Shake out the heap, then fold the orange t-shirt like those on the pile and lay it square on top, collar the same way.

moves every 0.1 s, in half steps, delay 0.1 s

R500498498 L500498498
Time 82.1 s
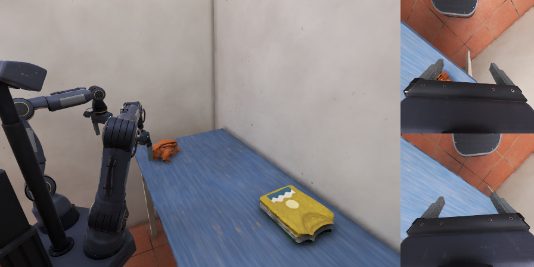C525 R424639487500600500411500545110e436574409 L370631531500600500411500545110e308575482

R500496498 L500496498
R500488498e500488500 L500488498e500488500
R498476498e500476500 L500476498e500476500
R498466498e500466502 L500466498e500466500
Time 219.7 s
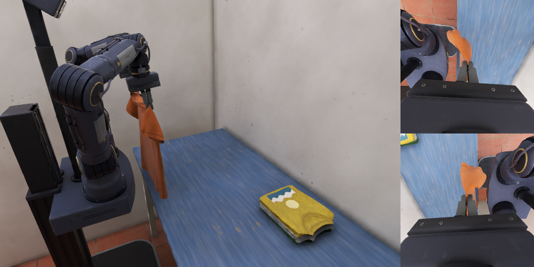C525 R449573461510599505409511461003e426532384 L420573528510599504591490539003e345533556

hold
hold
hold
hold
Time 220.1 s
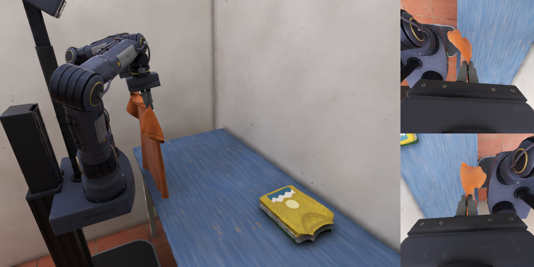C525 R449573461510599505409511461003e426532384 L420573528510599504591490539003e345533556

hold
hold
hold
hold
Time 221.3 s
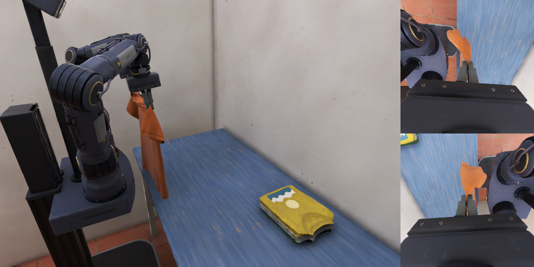C525 R451574462510599504409510461003e425531386 L421574529509599504591490539003e345532555

R548544521 L550544520
R554550524500500502500 L552550524498500502500
R554550524 L552550524
R552550522500500500500 L552552524
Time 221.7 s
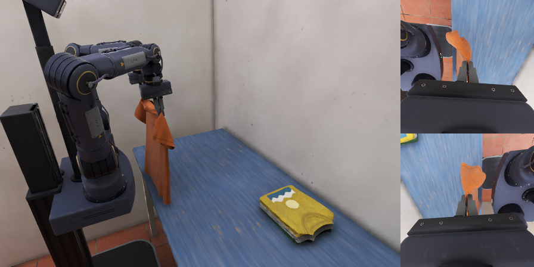C525 R461584467507600503408508461003e417524399 L432584534507600503591492540003e352526546

R552550522500500500500 L552552522500500500500
R552552522e480482602 L550552522e558478442
R552552522500500500500 L550554522500500500500e566482443
R550552520 L550554520e571490450
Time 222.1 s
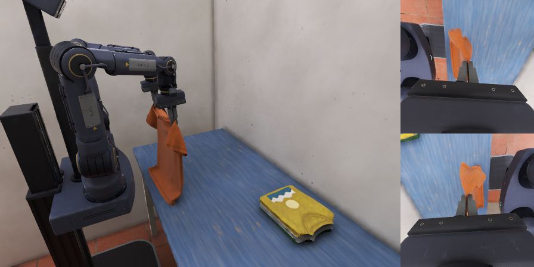C525 R472596471507600503408507461003e412520421 L444595539507600503592493540003e365521534

R552556522500500500500 L550556520500500500500e578496457
R550556522500500502500 L550554520
R548554521 L550552520500500500500
R548554521 L550554520
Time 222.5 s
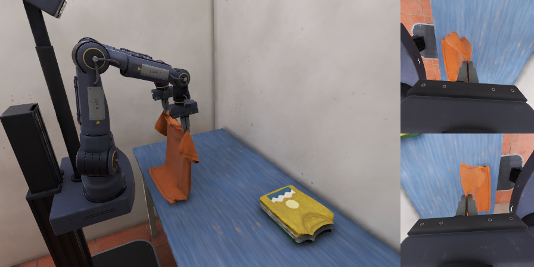C525 R485609477505600502408506461003e419522438 L456609544506600503592494540003e382522526

R550554522 L550556520498500500500
R550554522500500500500 L550554520
R548554521 L550554520500500500500
R550554520 L550554520
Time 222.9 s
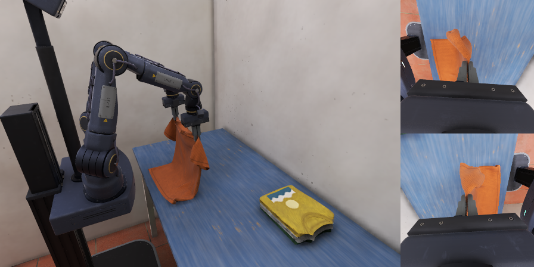C525 R495620481505600502408505461003e430527450 L466620548505600502592494540003e399527525

R550552520e548538549 L550552520e571534499
R548552523502500498500e546540545 L550552520502500498500e565538502
R548552523e547540539 L548554523501500496500e562540508
R550554520501500496500e550542535 L548554523
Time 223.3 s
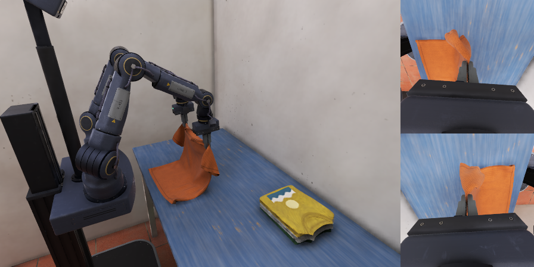C525 R506632486506600502408506461003e440536460 L477632553506600503592494540003e413534525

R550554520e549546531 L550554520501500496500
R550552520502500498500e547550529 L550552520
R550554522504500497500 L550554520502500498500
R550554522503500495500 L550552522501502496500
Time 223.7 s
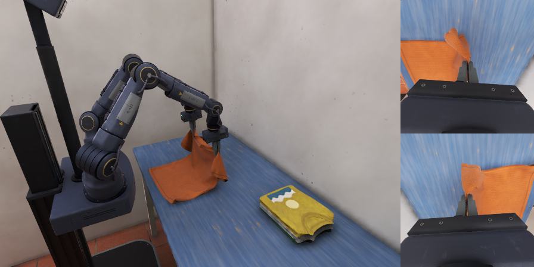C525 R517644491507600503408508461003e451546466 L488644558508600503591492540003e425545528

R552554520 L550554522
R550552522501500496500 L550552522501500496500
R550550522 L550552522
R552550522501500496500 L552552522501500496500
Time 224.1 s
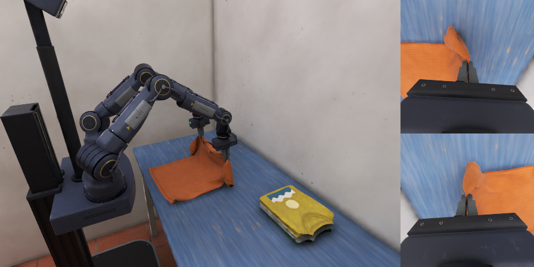C525 R529656496510599504409511461003e460559470 L500655563510599504591489539003e435557532

R554552522501500496500 L554552522503500495500
R554552522503500493500 L554550524503500493500
R554550524503500493500 L554548524503500493500
R554546524503500493500 L552546524503500493500
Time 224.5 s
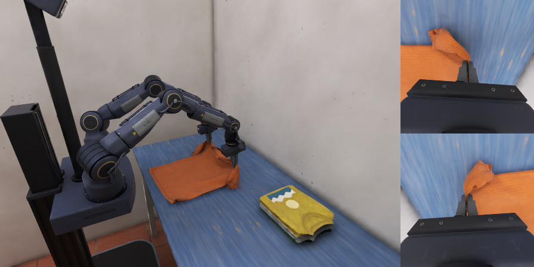C525 R541667501513599505409514461003e469574472 L512667568513599505591486539003e442573536

R554546522503500493500 L552546524503500493500
R543536517503500493500 L544538519503500493500
R530526513 L530526511
R515512506 L513510506
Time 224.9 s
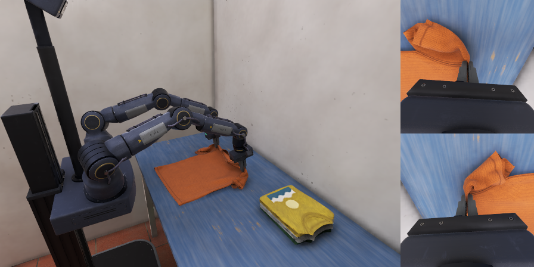C525 R551676506517598507410518461003e475591471 L522676572516598507590482539003e446589540

R502502500502500498500 L502502502
R498496498 L498498500502500498500
hold
hold
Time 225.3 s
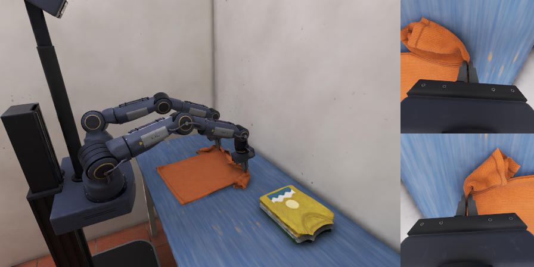C525 R553677506518598508410519461003e475592471 L524677573517598508590481539003e446590540

hold
hold
hold
R504510501502500498500 L504510501500500498500
R511522504501500496500 L511522504501500496500
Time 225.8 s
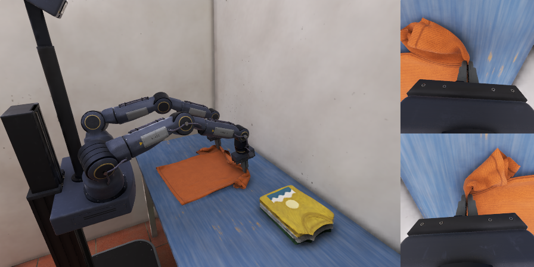C525 R553678506518598508410520461003e476593471 L524678573518598508590480539003e446592540

R513528504501500496500 L511528506501500496500
R511524504501500496500 L511524504503500495500
R506514501 L506514501
L500504500
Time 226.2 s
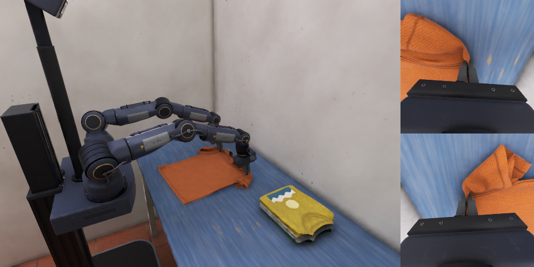C525 R556683508520598509410522461003e477600470 L527683574520597509590478538003e447598541

hold
hold
hold
R495504497500500500521 L498498500500500500522
hold
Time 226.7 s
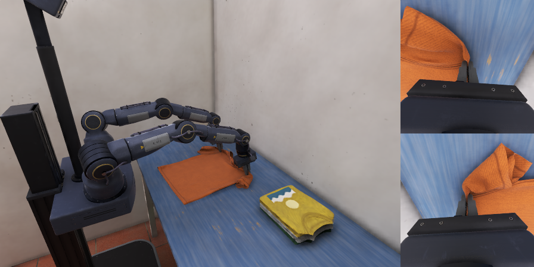C525 R556683508521597509411522461003e477600470 L527683574520597509590478538003e447599541

hold
R498500498
hold
hold
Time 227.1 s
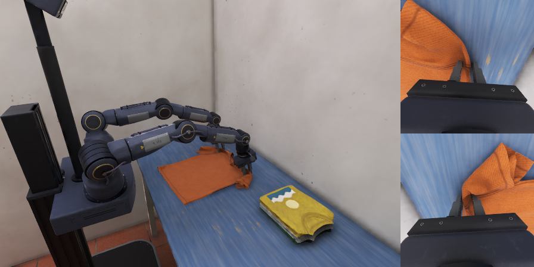C525 R556683508520597509411522461024e477601470 L527683575521597509590477538024e447599541

L495502497
hold
hold
hold
R500486500502500498500 L498488498500500498500
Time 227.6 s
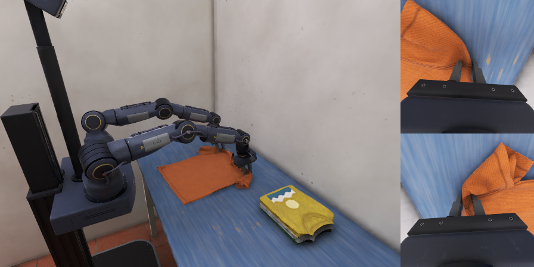C525 R556683507520597509411522461024e477601470 L527683575521597509590477538024e447598541

R502468500 L502472500
R502448502501500496500 L502450500501500496500
R498438498500500498500 L498440500
R491434493499500504500 L489434498498500502500
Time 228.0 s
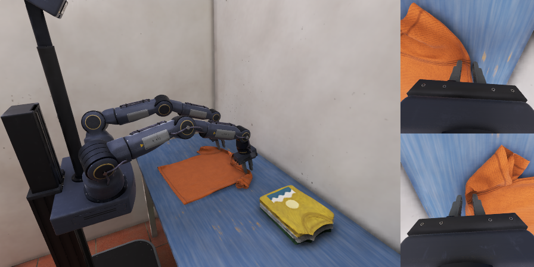C525 R557674508522597510411524462024e476593470 L528674575523597510589475538025e446591541

R484440486497500509500e496474501 L477440496496500511500
R474442480496500511500 L469442497496500513500e493470495
R467442473494500511500 L459442496496500511500e491454491
R460444466494500511500 L448444492496500511500
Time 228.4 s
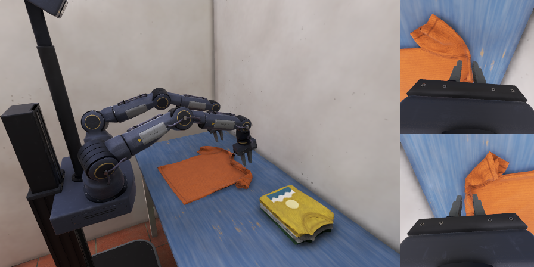C525 R552661503514599506409515461024e474583470 L521660574514599506591484539025e444581540

R454450463496500511500 L442450491496500511500
R456458466497500509500 L446458492495500509500
R465472473497500507500 L456472493497500507500
R481486485 L475486496499500504500
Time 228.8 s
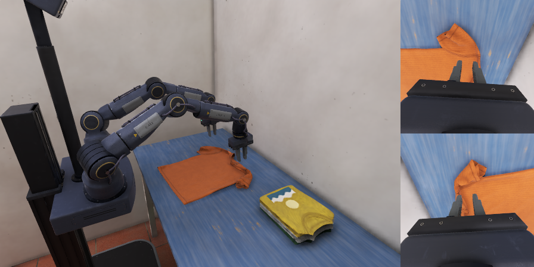C525 R544653497509600504409510461024e469570468 L512653573509599504591490539025e439568538

R493494495498500502500
hold
R498500498
hold
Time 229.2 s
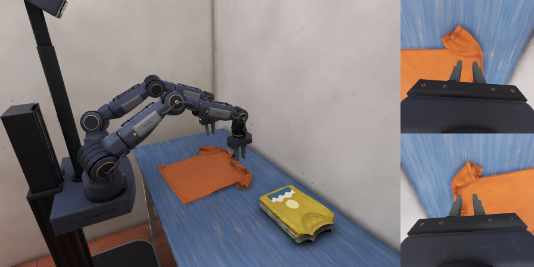C525 R544653497508600503408509461024e469569468 L511653573508600504591491540025e439568538

hold
R498498498
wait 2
R498498498 L492486491498492500540
L483474484498484502540
L474462474498474502540
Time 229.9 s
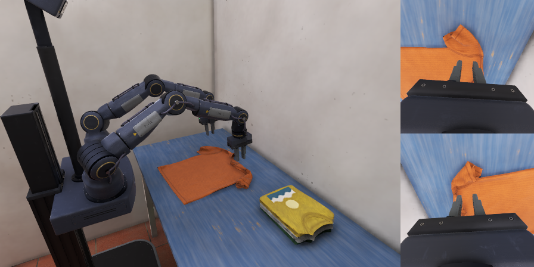C525 R544653497508600503408509461024e469569468 L509650571507600503589492545034e438565537

L468456467498466502540
L465450459496462503540
L461450458497462505540
L461452458497462505533
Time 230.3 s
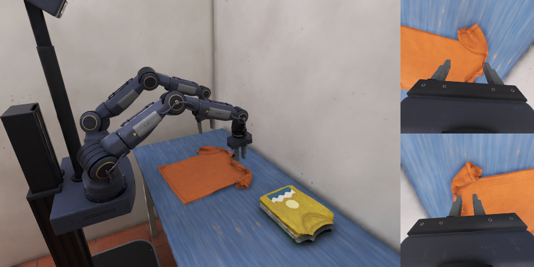C525 R544653497508600503408509461024e469569468 L502641564505600503574495567092e433554530

L461452456497462505500e475462459
L460454454497462505500
L460454450496464503500
L458456450496464503500
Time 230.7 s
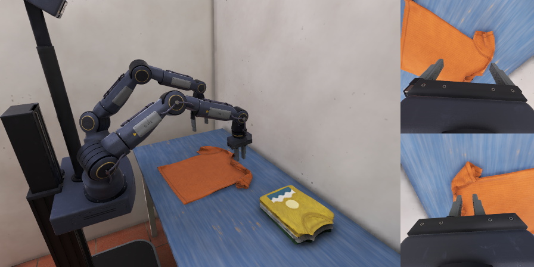C525 R544653497508600503408508461024e469569468 L494631554502600501552498585110e426545522

L455456446499462504500
L457458446498462502500
L456456442500462498500
L454458442499462496500e450466455
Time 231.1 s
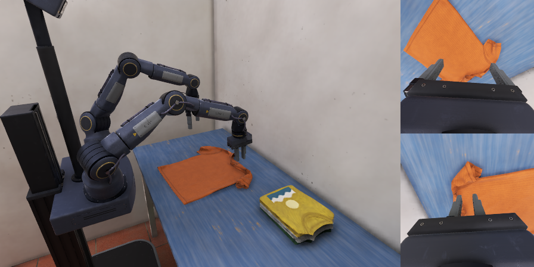C525 R544653497508600503408508461024e469569468 L485622542501600500526499597110e416536513

L452458439500462498500
L451458435500462498500
L451460435500462498500
L449460431499462496500
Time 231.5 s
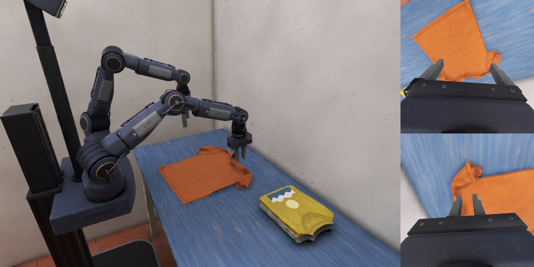C525 R544653496508600503408508461024e469569468 L475613529504600501498499600110e402529504

L448462429500462498500e434482456
L446462426500462498500e434486452
L448464427500464498500
L456472442500472498500
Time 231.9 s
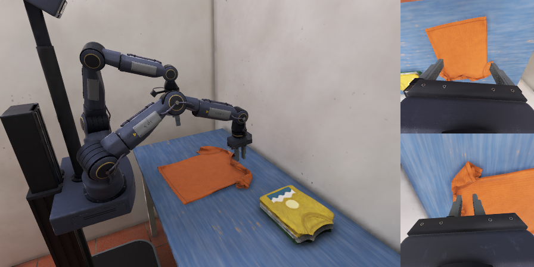C525 R544653496508600503408508461024e469569468 L464605513506600502470500595110e387525495

L469482458500478498500
L482490477500488500500
hold
hold
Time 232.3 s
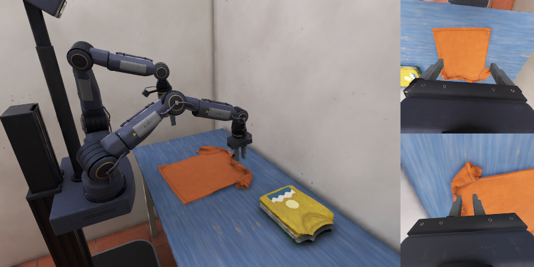C525 R544653496508600503408509461024e469570468 L460603507506600503460500592110e381525492

hold
B501500500
B509498500
B523496499
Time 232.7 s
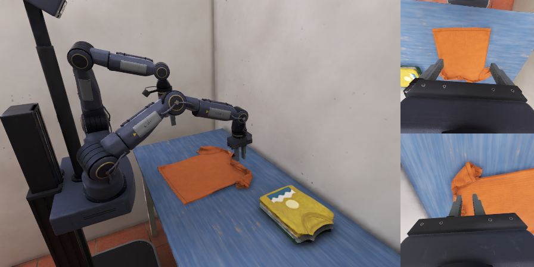C525 R544652497508600504409509461024e471569469 L460603508506600503461500592110e383525492

B535494498
B536493498
B528495499
B513498500
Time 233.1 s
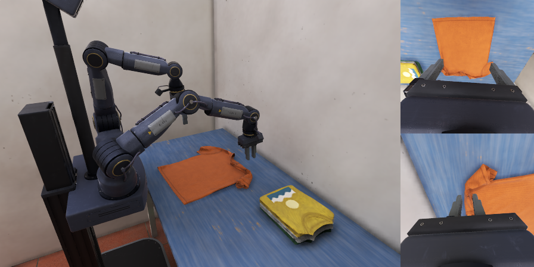C525 R560654499507600503408508461024e484570471 L477603511506600502461500592110e397525495

hold
hold
hold
hold
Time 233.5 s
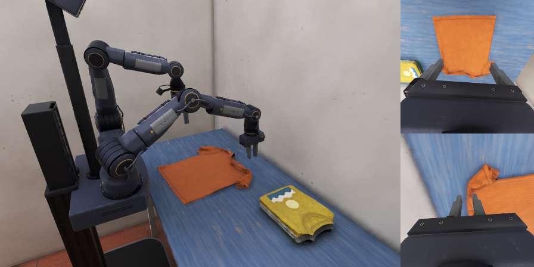C525 R559652499508600504408509461024e484569471 L475603511506600503461500592110e397525495

hold
hold
hold
Re507502493
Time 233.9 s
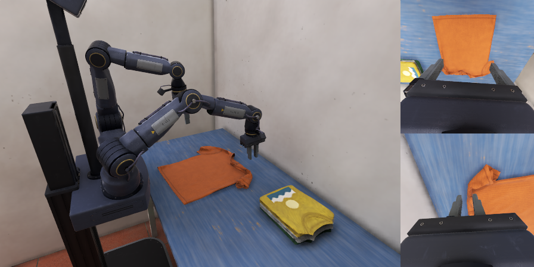C525 R559653499508600503408509461024e485569471 L476603511506600503461500592110e397525495

Re513498480
R498500498e518496471
Re519496467
Re519500469
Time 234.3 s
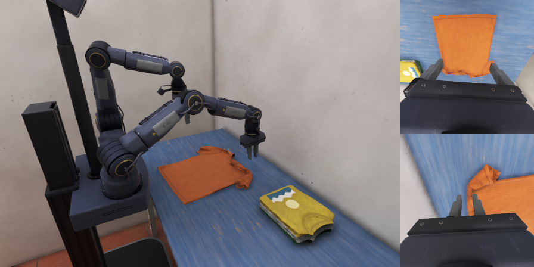C525 R559653499508600503408508461024e488568466 L476603511506600503461500592110e397525495

Re518502471
Re519504467
Re519508469
R498498500500500500529e518510473
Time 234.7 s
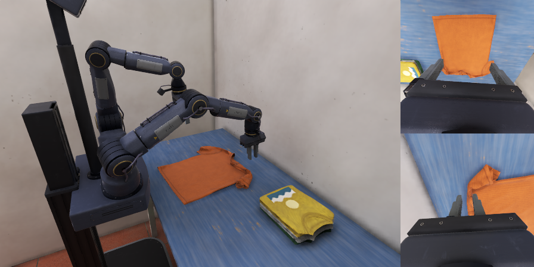C525 R559653499508600503408509461024e491568459 L476603511506600503461500592110e397525495

R494500503500506500500e510506484
R487502506502514502500
R478508512502524502500
R472510515502534502500
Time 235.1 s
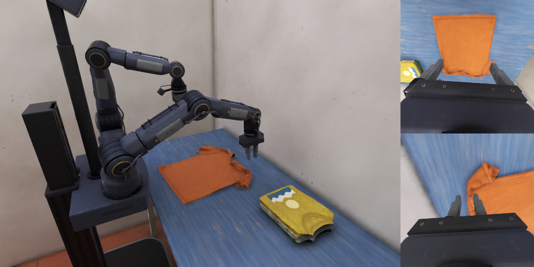C525 R557654501507600504405508471042e492568457 L476603511506600503461500592110e397525495

R468514515503538504500
R470516515503538504500
R472516515503538504500
R470518515503538504500
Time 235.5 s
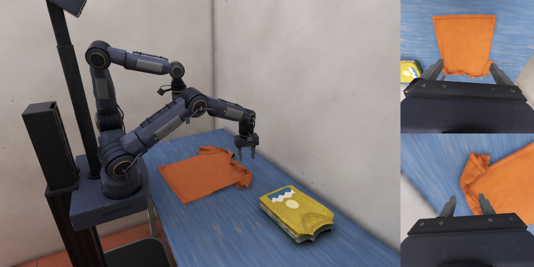C525 R551658504506600504400506499053e489566460 L476603511506600503461500592110e397525495

R472518515505538503500
R472520515505538503500
R474520512503536504500
R474522514503536504500
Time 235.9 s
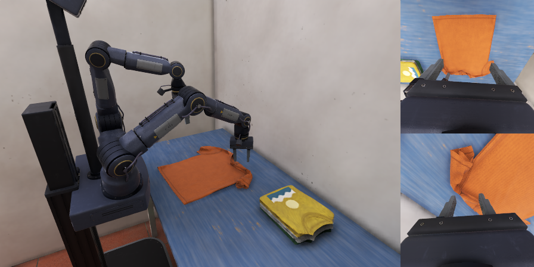C525 R546662507505600505404503527053e488566463 L476603511506600503461500592110e397525495

R476522514503538504500
R478522514502538502500
R478524512502538502500
R478524514504536499500
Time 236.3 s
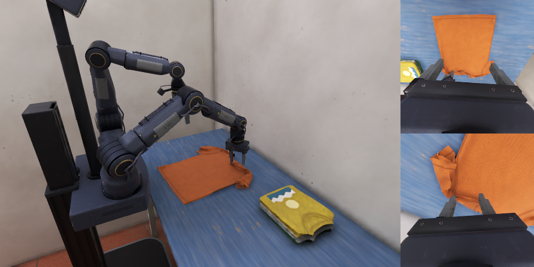C525 R541668510504600505415501553053e486566467 L476603511506600503461500592110e397525495

R480526513504538497500
R482526513503538495500
R482528511503536495500
R482530511504536497500
